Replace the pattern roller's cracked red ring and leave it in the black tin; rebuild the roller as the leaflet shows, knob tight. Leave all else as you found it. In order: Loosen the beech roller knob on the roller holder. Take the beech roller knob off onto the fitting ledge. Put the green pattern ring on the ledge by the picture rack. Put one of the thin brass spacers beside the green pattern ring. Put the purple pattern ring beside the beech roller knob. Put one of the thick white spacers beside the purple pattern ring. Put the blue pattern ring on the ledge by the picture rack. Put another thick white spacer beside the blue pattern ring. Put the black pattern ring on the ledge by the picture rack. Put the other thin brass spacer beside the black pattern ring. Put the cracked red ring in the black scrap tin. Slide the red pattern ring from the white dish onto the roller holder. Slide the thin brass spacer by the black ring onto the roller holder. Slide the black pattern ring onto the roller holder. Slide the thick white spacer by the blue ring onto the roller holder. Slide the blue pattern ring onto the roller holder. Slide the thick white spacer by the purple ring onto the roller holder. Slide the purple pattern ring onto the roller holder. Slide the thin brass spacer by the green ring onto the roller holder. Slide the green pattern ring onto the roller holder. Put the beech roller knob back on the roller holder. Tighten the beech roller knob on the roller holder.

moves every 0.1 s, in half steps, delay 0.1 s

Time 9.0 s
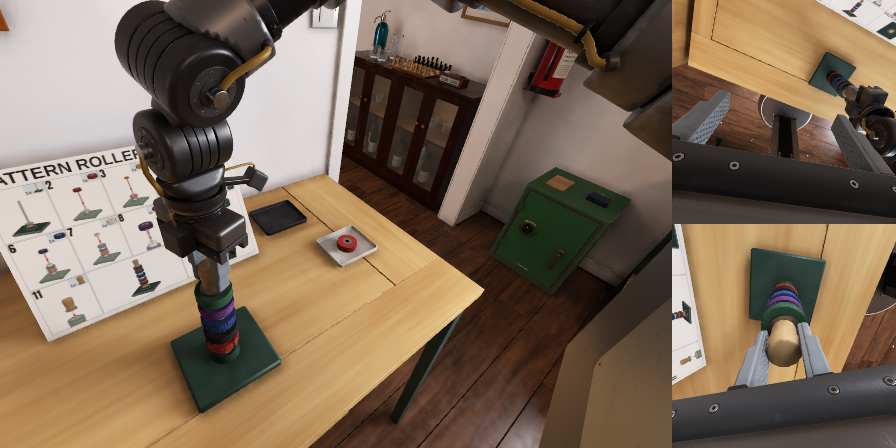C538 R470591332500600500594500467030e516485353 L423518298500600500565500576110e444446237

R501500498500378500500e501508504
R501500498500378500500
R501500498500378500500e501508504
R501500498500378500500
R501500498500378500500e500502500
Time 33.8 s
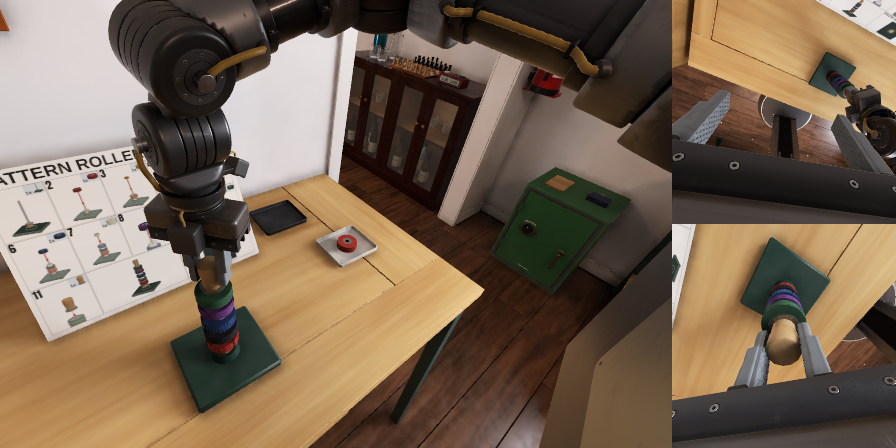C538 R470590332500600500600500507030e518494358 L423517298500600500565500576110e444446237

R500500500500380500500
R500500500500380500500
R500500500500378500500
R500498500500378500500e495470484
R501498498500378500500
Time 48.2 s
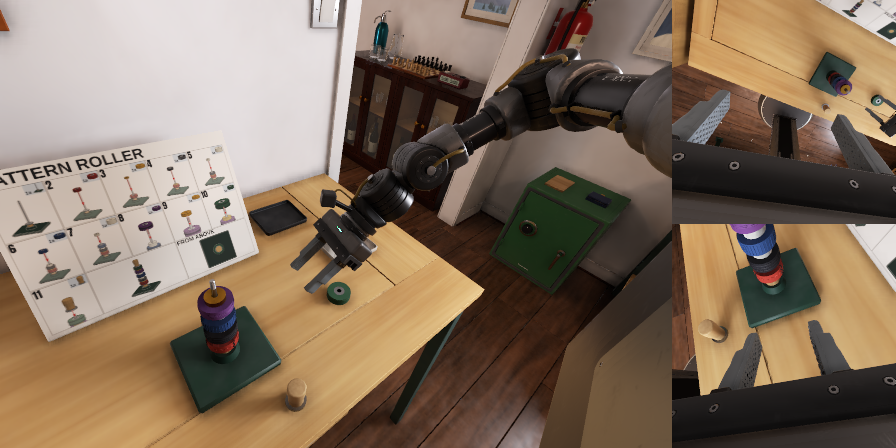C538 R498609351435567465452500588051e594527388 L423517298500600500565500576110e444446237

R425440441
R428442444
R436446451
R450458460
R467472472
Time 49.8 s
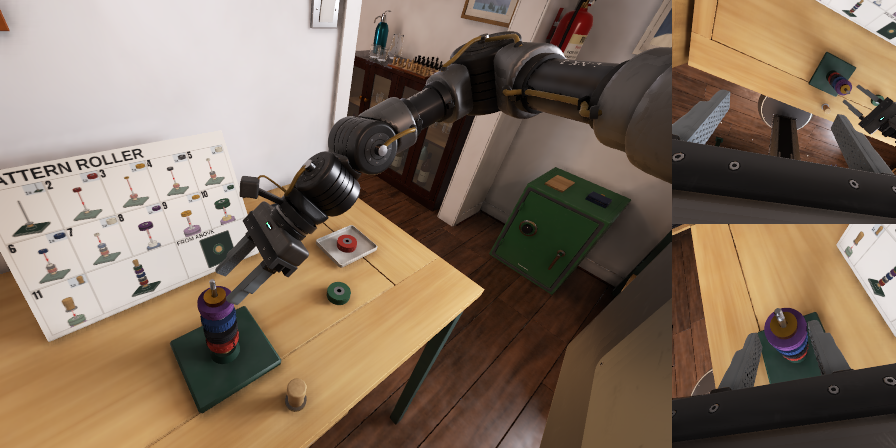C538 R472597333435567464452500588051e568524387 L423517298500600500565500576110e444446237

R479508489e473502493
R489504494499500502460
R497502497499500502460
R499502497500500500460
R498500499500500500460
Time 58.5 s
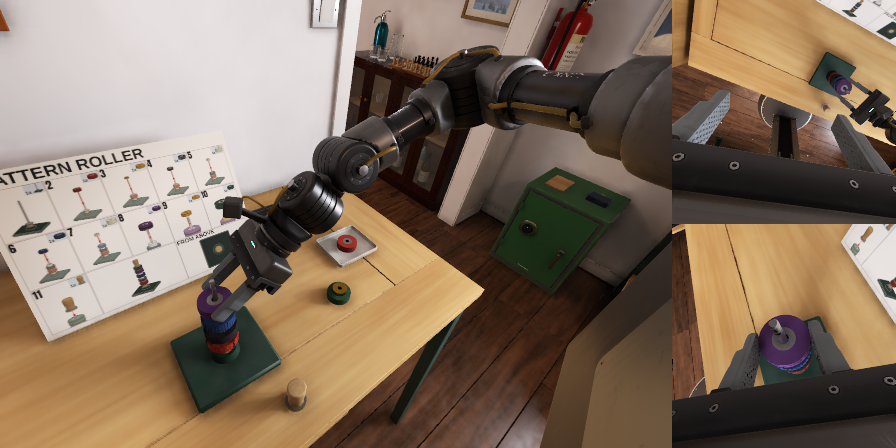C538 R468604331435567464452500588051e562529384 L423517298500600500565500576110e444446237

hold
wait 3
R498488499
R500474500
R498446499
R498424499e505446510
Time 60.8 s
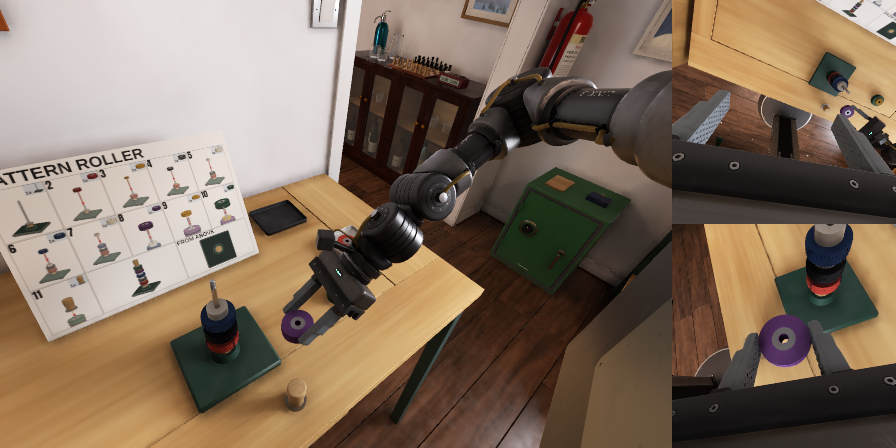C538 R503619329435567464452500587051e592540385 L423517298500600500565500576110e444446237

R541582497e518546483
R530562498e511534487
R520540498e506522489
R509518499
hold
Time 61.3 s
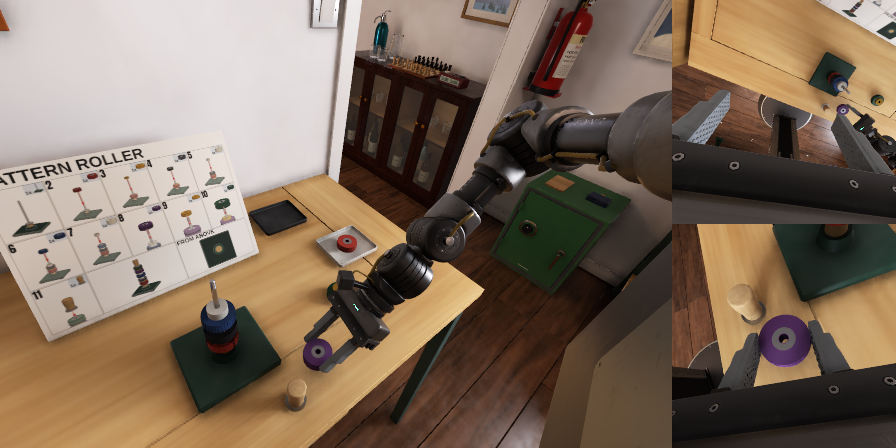C538 R510634328435567464452500588051e595547382 L423517298500600500565500576110e444446237

hold
hold
R500508500
R502516501
R502520501
R499520502
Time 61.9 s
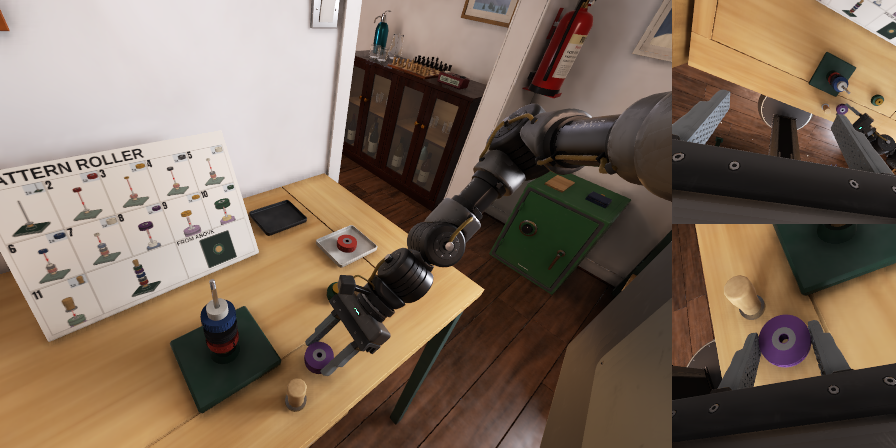C538 R511637328435567464452500588051e594549381 L423517298500600500565500576110e444446237

R500516500
R500510500
hold
hold
hold
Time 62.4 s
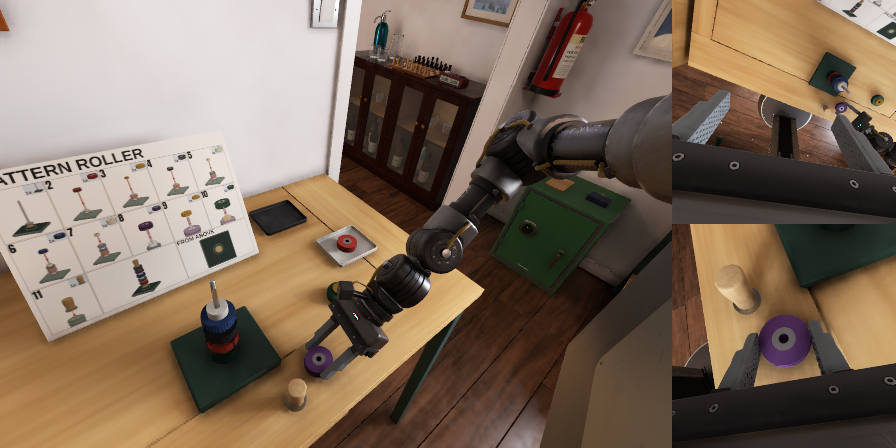C538 R511640329435567464452500588051e594550380 L423517298500600500565500576110e444446237

R500500500498500499510
R500500500498500499509
hold
hold
R502494501
R504484501
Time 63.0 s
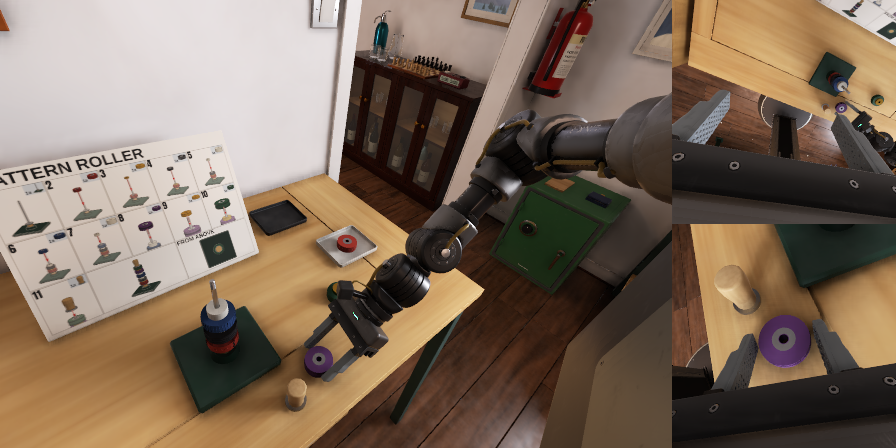C538 R511640329435567464452501588060e594550380 L423517298500600500565500576110e444446237

R503464503
R498444506
R482430509502500501491
R456430512
R434432514500500500500e458460518
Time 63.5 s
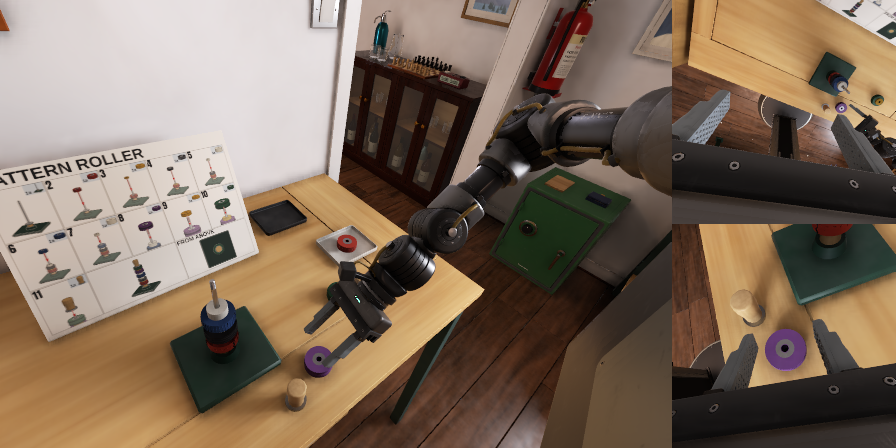C538 R509628330435567465452500588060e596544383 L423517298500600500565500576110e444446237

R419432515e444458517
R412430517e438458515
R412430517e437458510
R419434515e441460507
R428438514e446460505
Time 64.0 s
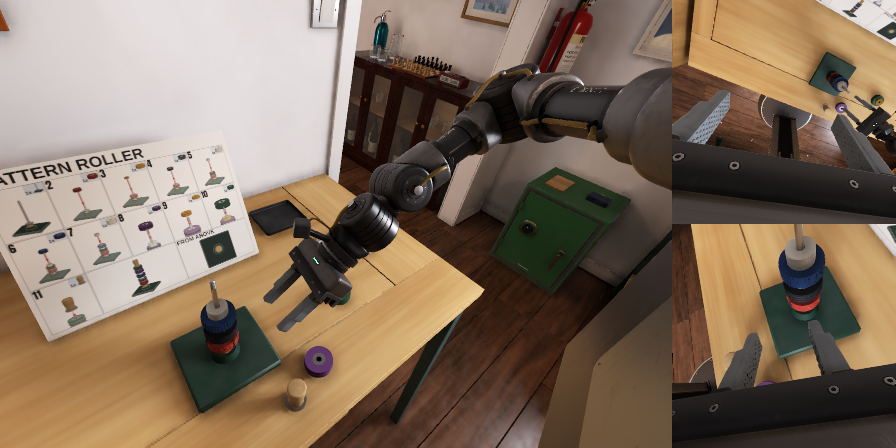C538 R489611334435567464452500588051e584534386 L423517298500600500565500576110e444446237

R441452512e455470502
R459466507e468480500
R478482503e483486501
hold
hold
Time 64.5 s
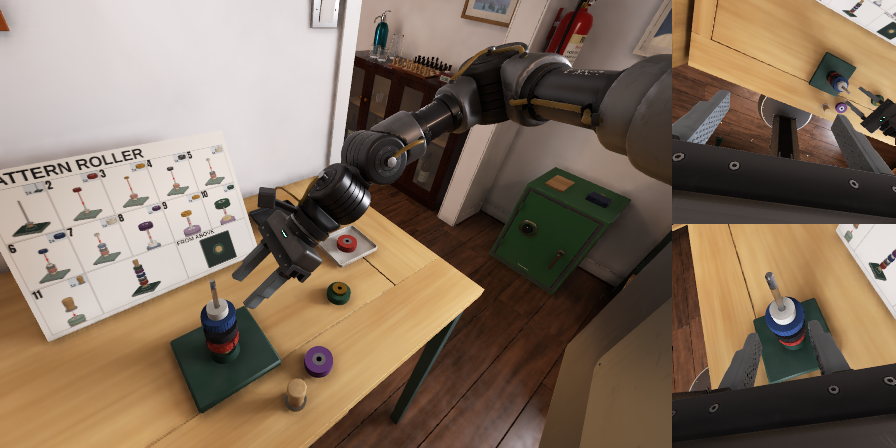C538 R478602337435567464452500588051e574527387 L423517298500600500565500576110e444446237

hold
hold
hold
R493504496
R484510490
R470518483
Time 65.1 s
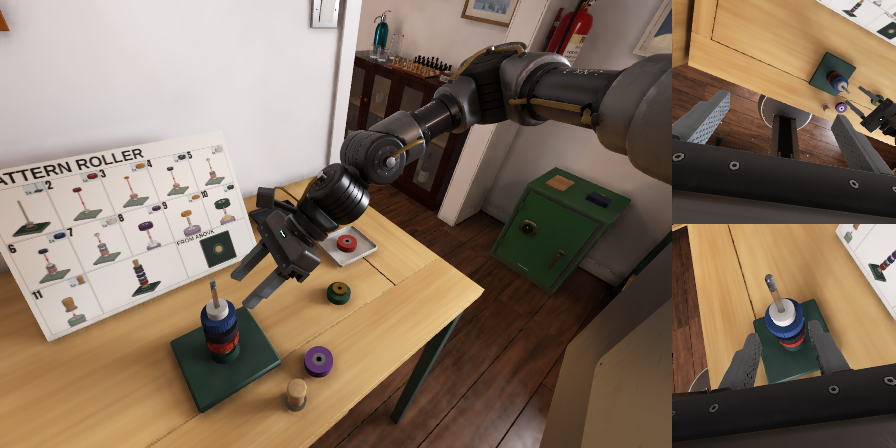C538 R478603336435567464452500588051e573527387 L423517298500600500565500576110e444446237

R459522478
R458520475
R467516480
R479508487
R489504494500500500460
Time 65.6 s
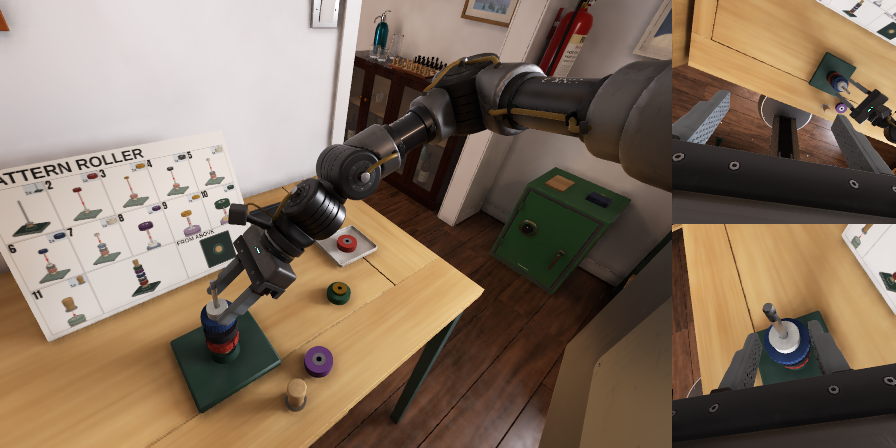C538 R468607331435567464452500588051e563532384 L423518298500600500565500576110e444446237

R497502497500500500460
R498502499500500500460
hold
R498500499500500500463
hold
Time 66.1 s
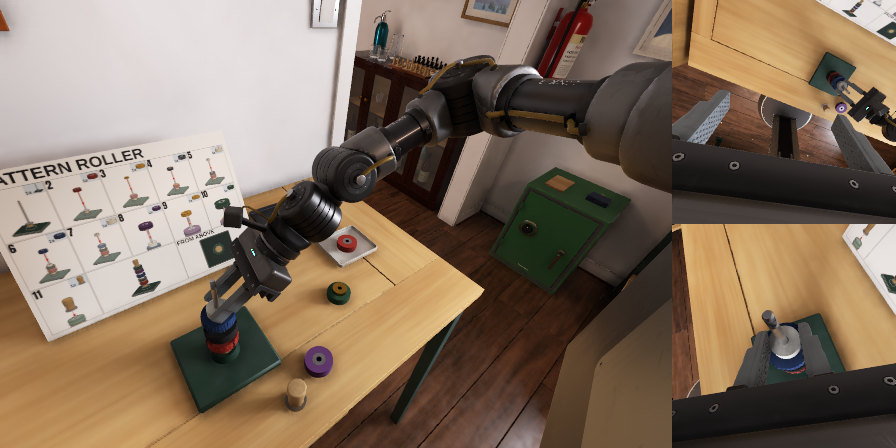C538 R468608331435567464452500588031e562532384 L423517298500600500565500576110e444446237

hold
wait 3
R502488501
R502472501
R500446500
R501424498e502446511
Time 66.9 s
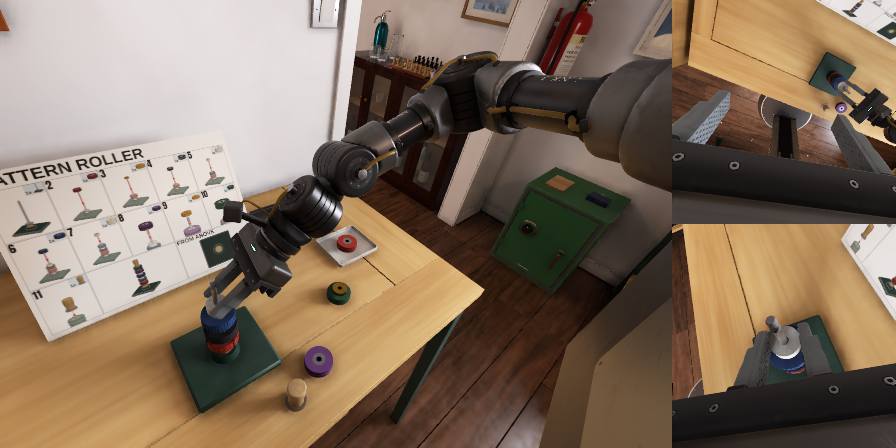C538 R468604331435567464452500588031e562531384 L423517298500600500565500576110e444446237

R501408498e504434512
R501406498e507434511
R506424500e512450508
R517454499e518466508
R534492499
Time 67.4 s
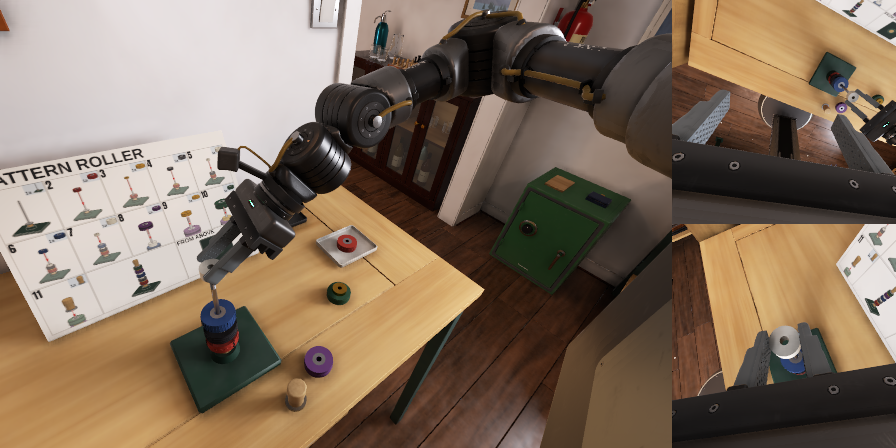C538 R469584331435567464452500588031e564517387 L423517298500600500565500576110e444446237

R551522498
R569548496
R580564495
R582578496
R577584497
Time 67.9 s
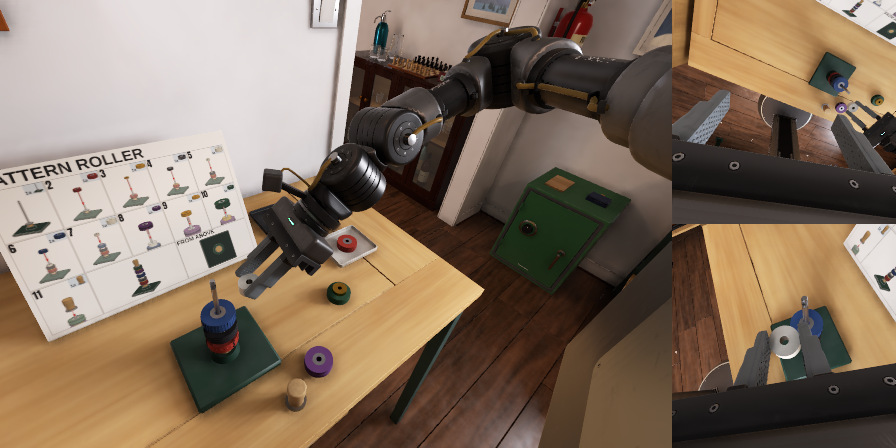C538 R484593330435567464452500588031e575521388 L423517298500600500565500576110e445446237

R571588497e559556493
R567590495e553556488
R565596497e549554487
R562594498e544554483
R556588498e536550482
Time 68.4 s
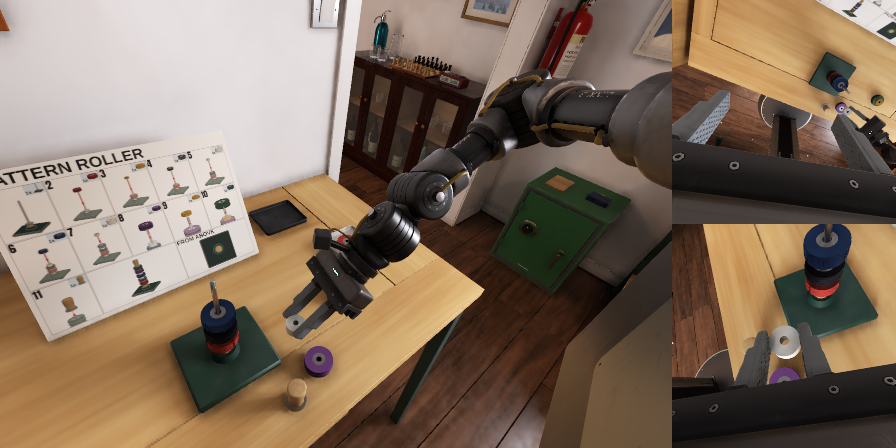C538 R502618329435567464452500587031e591538385 L423517298500600500565500576110e444446237

R549578498e529542484
R537558498e519530487
R524536498e513518492
R511516499e506508496
Re503504499
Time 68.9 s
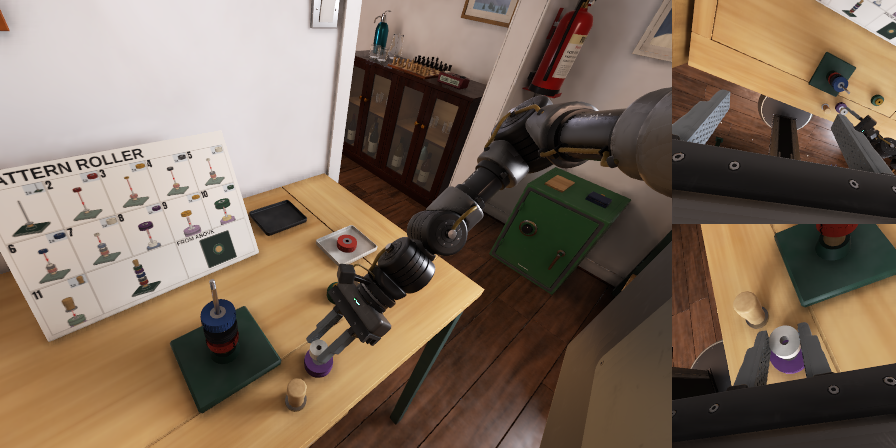C538 R510631328435567464452500588031e596545383 L423517298500600500565500576110e444446237

R500500500
hold
hold
R500508500
R500516500
R500520500
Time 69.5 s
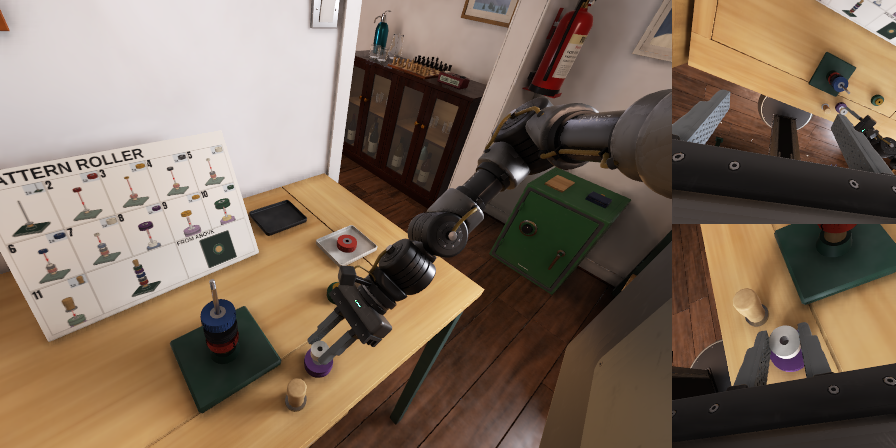C538 R511631328435567464452500588031e596546382 L423517298500600500565500576110e444446237

R500520500
R502516501
R502510501
hold
hold
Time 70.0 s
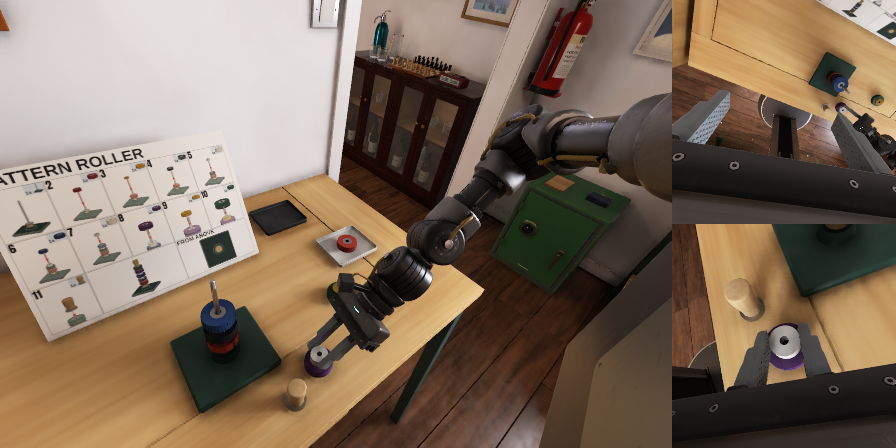C538 R511635328435567464452500588031e595548381 L423517298500600500565500576110e444446237

hold
R500500500500500500510
R500500500499500502509
hold
hold
R500492500500500500530
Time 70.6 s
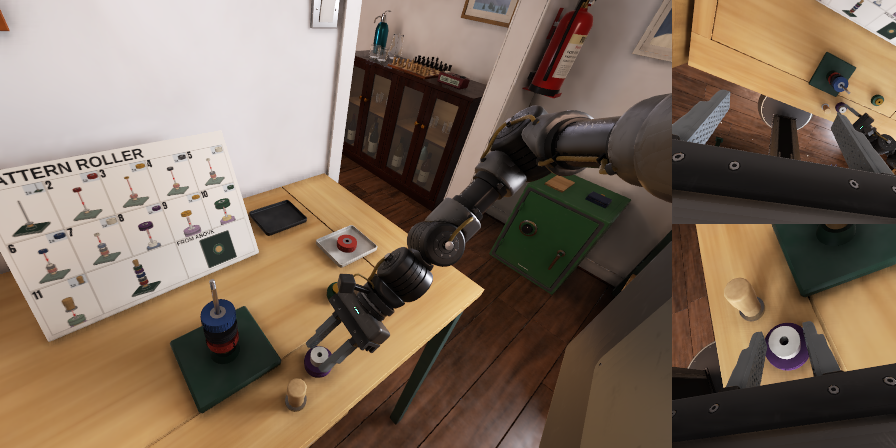C538 R511636328435567464452500588040e596548381 L423517298500600500565500576110e444446237

R504480501
R501460504
R493440508e506460515
R469432511e486458516
R438434515e460458518
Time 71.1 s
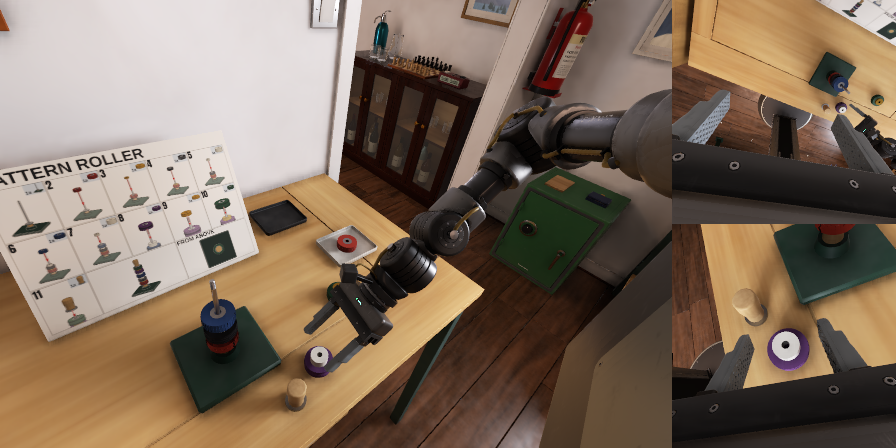C538 R510627330434566464452500588070e597542384 L423517298500600500565500576110e444446237

R412440517
R400442521501500498500
R398444520
R405446519
R423456514
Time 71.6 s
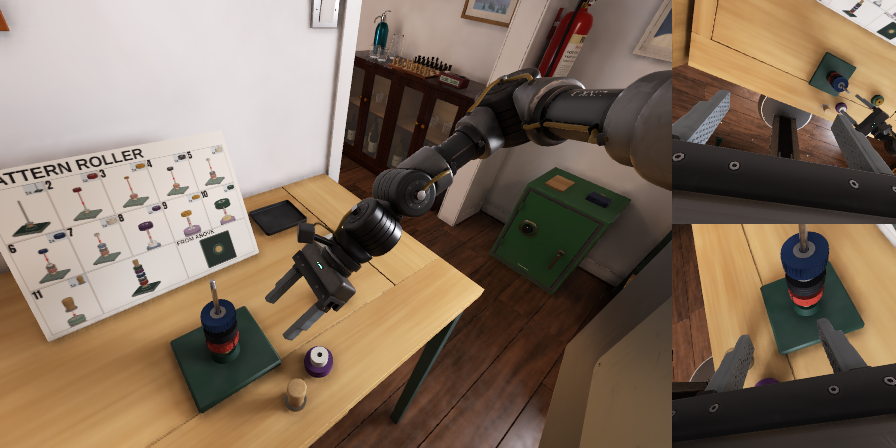C538 R488612335435567464452500588070e580534386 L423518298500600500565500576110e444446237

R446468511
R470482507
R486492504
hold
hold
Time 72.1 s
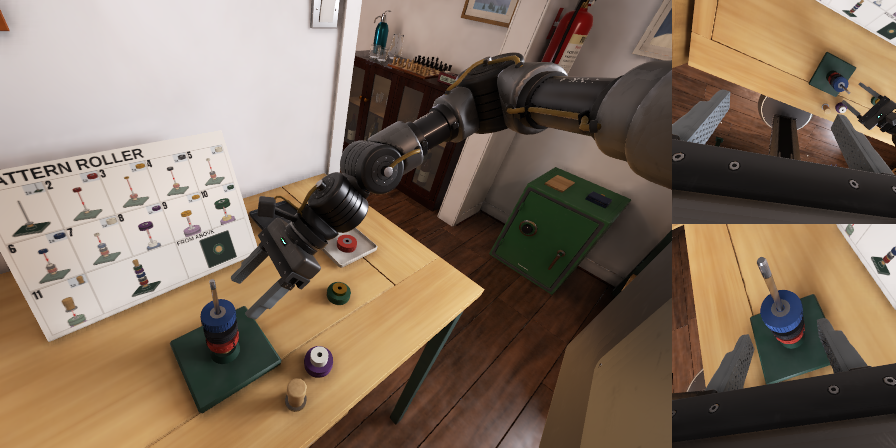C538 R478606337435567464452500588070e574531386 L423517298500600500565500576110e444446237

hold
R495504496
R484510490
R470518482
R460522476
R460520476
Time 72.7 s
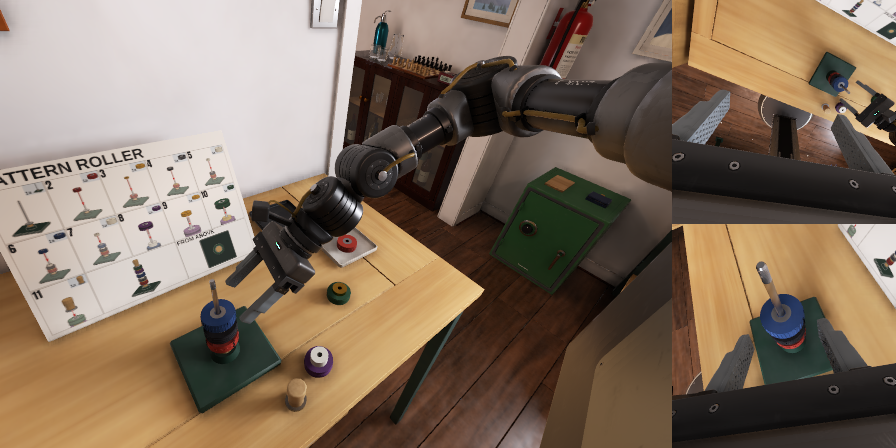C538 R475608335435567464452500588070e570533385 L423517298500600500565500576110e444446237

R467516480e460512487
R479510487e473506491
R489504494500500500460e485502495
R494502498500500500460e494502498
R498500499500500500460e496500499
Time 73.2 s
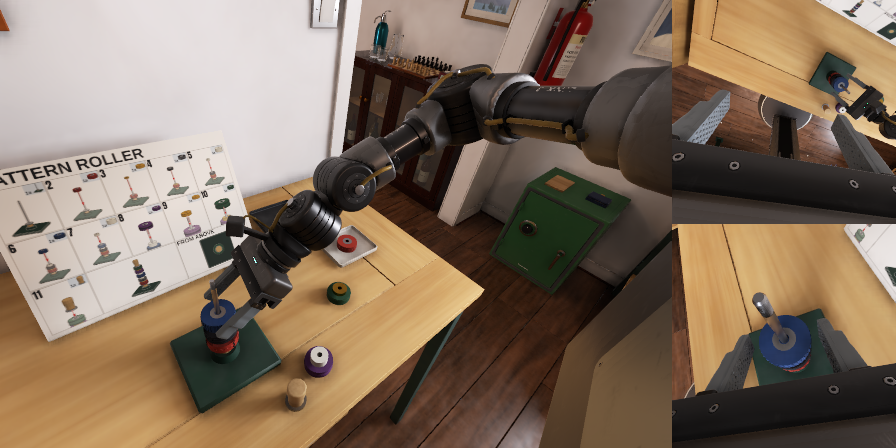C538 R468612331435567464452500588070e562536383 L423517298500600500565500576110e444446237

R499500497500500500460
R501500498500500500490
R500500500499500502490
R500500500500500500490
hold
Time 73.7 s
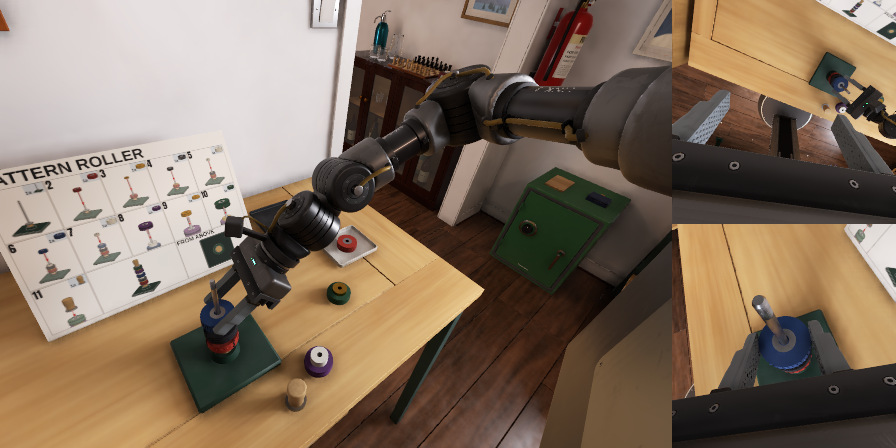C538 R468612331435567464452500588052e562536383 L423517298500600500565500576110e444446237

hold
hold
R500488500
R500470500
R500440500
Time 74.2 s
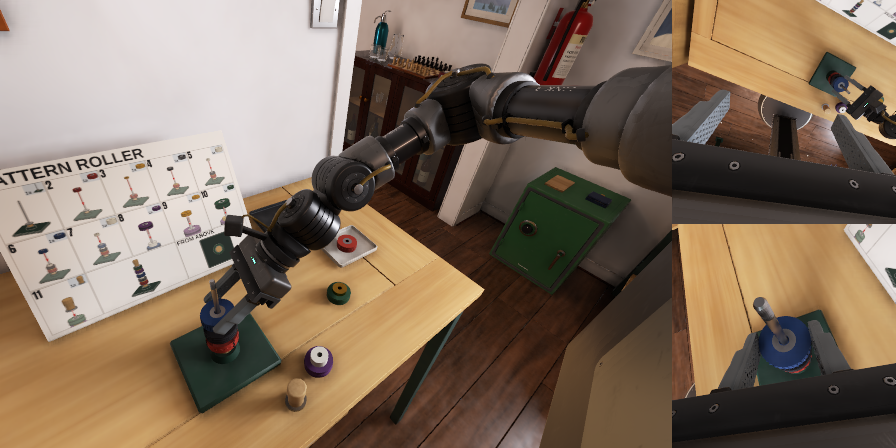C538 R468610331435567464452500588051e562534383 L423517298500600500565500576110e444446237

R500416500
R500396500
R500392500e508422515
R503406505
R504432514
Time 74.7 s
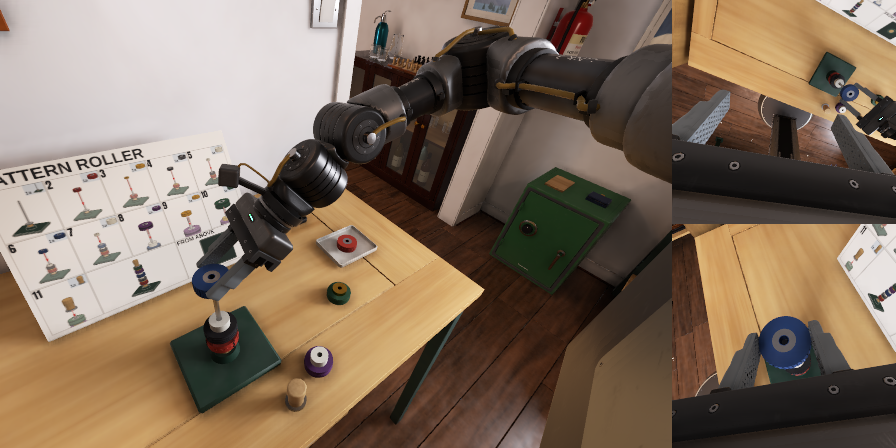C538 R468589331435567464452500588051e564522386 L423517298500600500565500576110e444446237

R506470534
R511504554
R515538575
R518562584
R517582580
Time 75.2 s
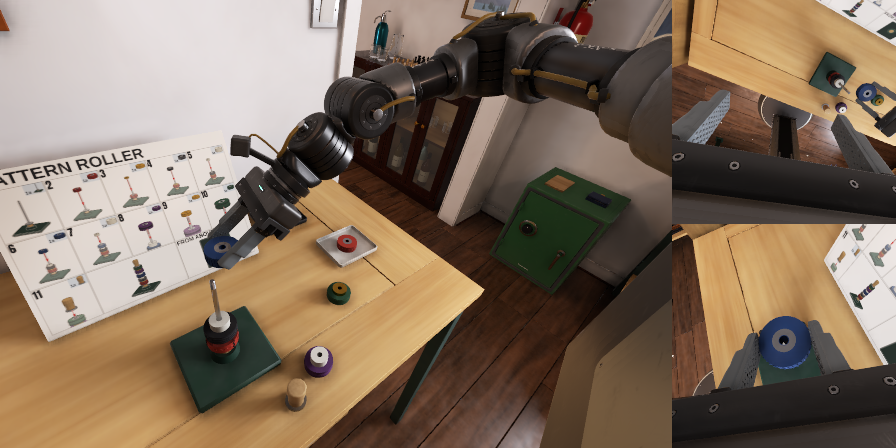C538 R470587343435567464452501588051e570517388 L423517298500600500565500576110e444446237

R514594570
R512604557e503552492
R511608550e493554489
R507608547501502503500e488558485
R510608546
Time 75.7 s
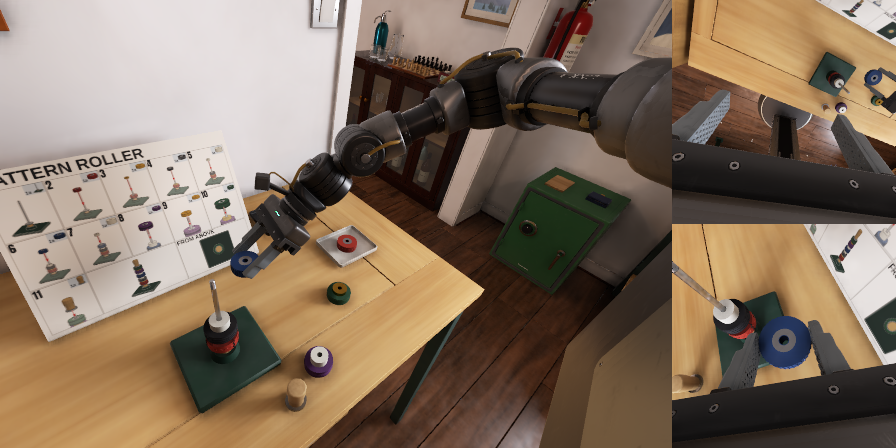C538 R474614360435567464452500588051e572532386 L423517298500600500565500576110e444446237

R509602541
R509592537
R506566527
R504542518
R501520509
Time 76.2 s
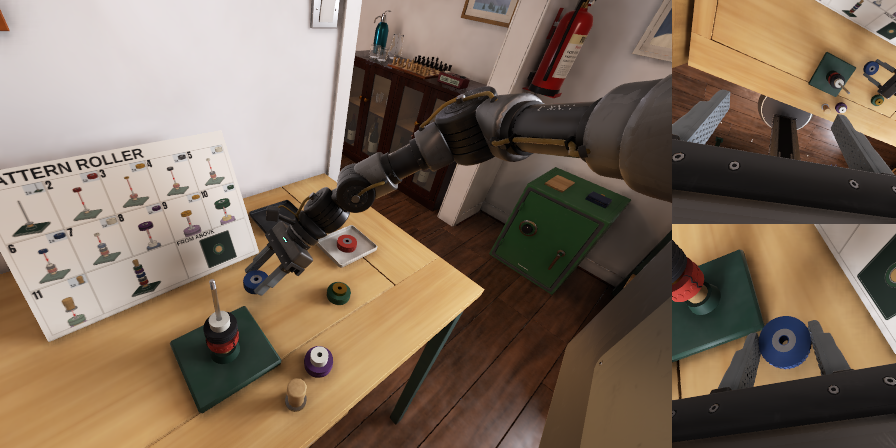C538 R476634368434566464452500588051e568544381 L423517298500600500565500576110e444446237

hold
hold
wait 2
R500506500
R500514500
R500522500
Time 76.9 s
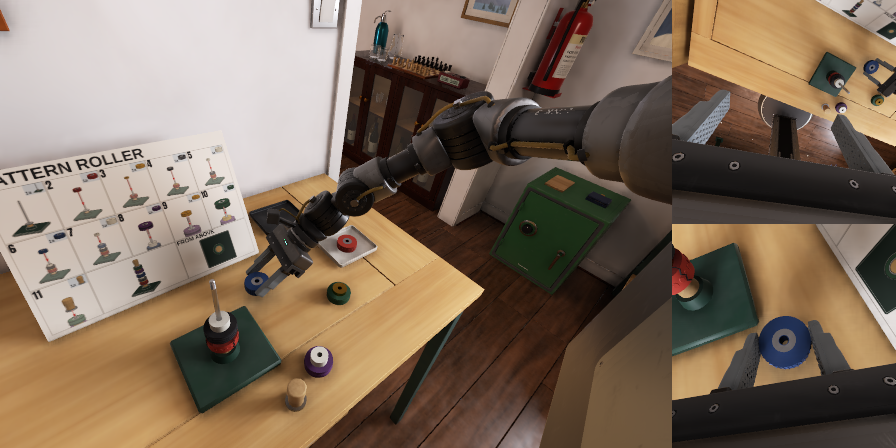C538 R476635369434567465452500588051e568545381 L423517298500600500565500576110e444446237

R500522500
R501516498
R500508500
hold
hold
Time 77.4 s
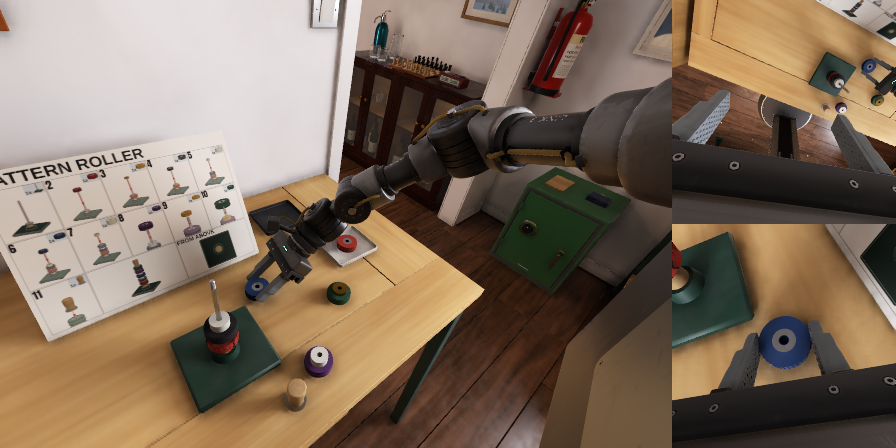C538 R476640368434567464452500588051e567548379 L423517298500600500565500576110e444446237

R500500500
hold
hold
R500500500501500498510
R500500500501500498509
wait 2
